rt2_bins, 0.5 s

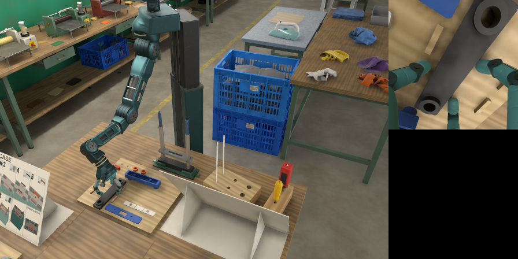R 416 329 30, 0 0 -100, 64 -77 0, 74, tips 0 -45 152, 39 23 152, -40 23 152. Base. Camera 454 1500 1166, -31 -75 -59, -92 39 -2

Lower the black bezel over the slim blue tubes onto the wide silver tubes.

0 128 128 128 128 128 128 178 128 139 128 118 123 128 138 123 128 128 128 128
